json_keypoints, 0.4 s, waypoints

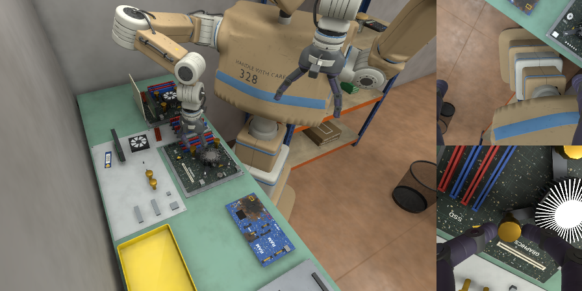R 309 -169 66, 0 -1 -100, 6 100 -1, 24, tips 0 -20 144, 0 20 145. L 279 154 352, 0 0 -100, 0 -100 0, 126, tips 0 75 146, 0 -74 147. Base. Camera 846 180 719, -64 -30 -71, -45 89 3
{"right": {"points": [308.5, -168.6, 185.5, 307.4, -191.2, 65.7, 310.0, -147.7, 65.4], "thumb": [0.0, -20.1, 144.2], "index": [0.0, 20.1, 145.2]}, "left": {"points": [278.7, 153.5, 472.3, 278.5, 80.6, 352.2, 278.6, 226.7, 352.4], "thumb": [0.0, 74.6, 146.0], "index": [0.0, -74.0, 146.6]}, "base": [0.0, 0.0, 0.000]}

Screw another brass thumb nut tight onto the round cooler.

{"right": {"points": [308.3, -168.1, 185.6, 325.4, -184.6, 65.8, 291.0, -154.0, 65.5], "thumb": [0.0, -21.1, 144.2], "index": [0.0, 20.9, 145.2]}}
